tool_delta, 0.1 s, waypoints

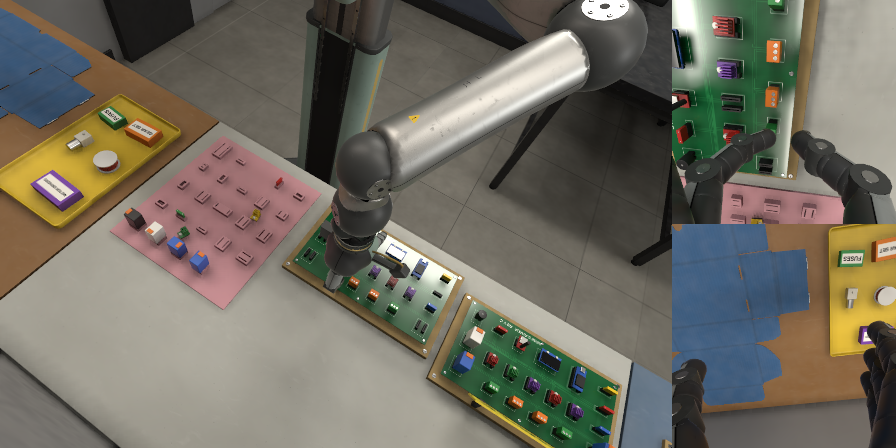R -621 395 742, 0 100 0, 82 0 -57, 126, tips 0 -75 145, 23 74 147, 0 74 147, -23 74 147. L 100 638 307, 5 100 8, -53 10 -84, 12, tips 0 15 144, 23 -100 131, 0 -14 146, -23 -102 130. Base. Camera 728, 11 84 54, 99 -13 0

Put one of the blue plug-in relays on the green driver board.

R501501500500500500500 L441522498502500500499t500500500i500497497m500500500r500500500 B500500500
